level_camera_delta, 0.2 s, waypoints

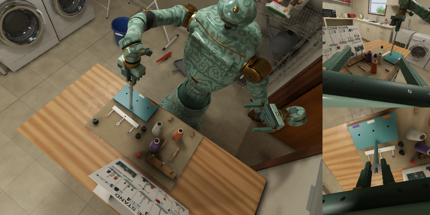R -30 701 496, 0 100 0, 80 0 -60, 21. L 498 676 341, -100 7 -6, -5 11 99, 110. Base. Camera 994, 13 88 46, 99 -15 0

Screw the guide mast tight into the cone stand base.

R500500501500500500515 L500500500 B500500500
